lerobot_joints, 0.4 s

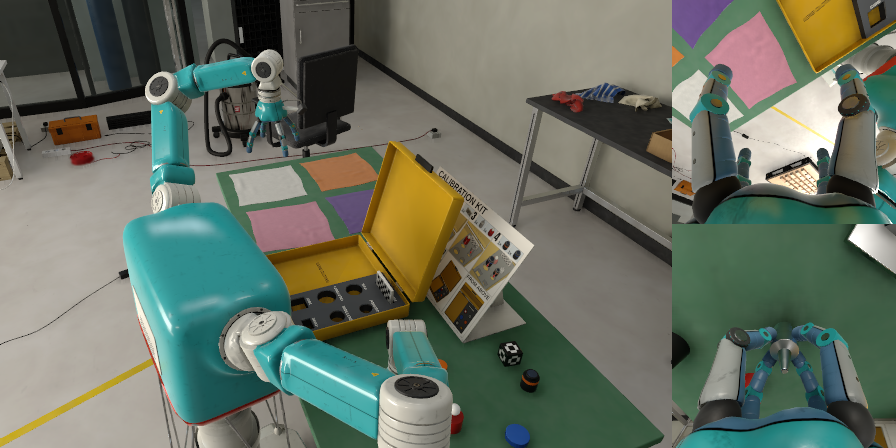R joints 107 100 -118 143 88 -64 24, 287 -357 34, 0 0 -100, 82 57 0, 25, tips 0 -20 123, 21 0 124, 0 18 123, -18 0 123. L joints 156 85 -118 104 -47 103 -48, 349 334 358, 0 0 -100, 0 -100 0, 126, tips 0 73 123, 73 0 123, 0 -73 123, -73 0 123. Torso joints 341. Base. Camera -163 -861 952, 42 71 -56, 86 -52 -1
{"right_j1.pos": 107.4, "right_j2.pos": 99.9, "right_j3.pos": -118.4, "right_j4.pos": 142.8, "right_j5.pos": 87.8, "right_j6.pos": -64.5, "right_j7.pos": 24.4, "right_grip.pos": 20, "right_thumb_x.pos": 0.0, "right_thumb_y.pos": -20.1, "right_thumb_z.pos": 123.4, "right_index_x.pos": 20.7, "right_index_y.pos": 0.0, "right_index_z.pos": 123.7, "right_middle_x.pos": 0.0, "right_middle_y.pos": 18.1, "right_middle_z.pos": 123.0, "right_ring_x.pos": -17.7, "right_ring_y.pos": 0.0, "right_ring_z.pos": 123.1, "left_j1.pos": 156.1, "left_j2.pos": 85.3, "left_j3.pos": -118.3, "left_j4.pos": 103.9, "left_j5.pos": -47.3, "left_j6.pos": 103.0, "left_j7.pos": -48.0, "left_grip.pos": 100, "left_thumb_x.pos": 0.0, "left_thumb_y.pos": 72.7, "left_thumb_z.pos": 123.1, "left_index_x.pos": 72.8, "left_index_y.pos": 0.0, "left_index_z.pos": 123.1, "left_middle_x.pos": 0.0, "left_middle_y.pos": -72.8, "left_middle_z.pos": 123.1, "left_ring_x.pos": -72.8, "left_ring_y.pos": 0.0, "left_ring_z.pos": 123.1, "t1.pos": 340.5, "forward.pos": 0.0, "left.pos": 0.0, "turn_left.pos": 0.0}

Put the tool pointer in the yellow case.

{"right_j1.pos": 107.9, "right_j2.pos": 100.2, "right_j3.pos": -118.1, "right_j4.pos": 142.8, "right_j5.pos": 88.6, "right_j6.pos": -65.1, "right_j7.pos": 24.1, "right_grip.pos": 8, "right_thumb_x.pos": 0.0, "right_thumb_y.pos": -10.5, "right_thumb_z.pos": 119.6, "right_index_x.pos": 5.7, "right_index_y.pos": 0.0, "right_index_z.pos": 117.6, "right_middle_x.pos": 0.0, "right_middle_y.pos": 6.8, "right_middle_z.pos": 117.9, "right_ring_x.pos": -7.0, "right_ring_y.pos": 0.0, "right_ring_z.pos": 118.2, "left_j1.pos": 156.1, "left_j2.pos": 85.3, "left_j3.pos": -118.3, "left_j4.pos": 103.9, "left_j5.pos": -47.3, "left_j6.pos": 103.0, "left_j7.pos": -48.0, "left_grip.pos": 100, "left_thumb_x.pos": 0.0, "left_thumb_y.pos": 72.7, "left_thumb_z.pos": 123.1, "left_index_x.pos": 72.8, "left_index_y.pos": 0.0, "left_index_z.pos": 123.1, "left_middle_x.pos": 0.0, "left_middle_y.pos": -72.8, "left_middle_z.pos": 123.1, "left_ring_x.pos": -72.8, "left_ring_y.pos": 0.0, "left_ring_z.pos": 123.1, "t1.pos": 340.6, "forward.pos": 0.0, "left.pos": 0.0, "turn_left.pos": 0.0}
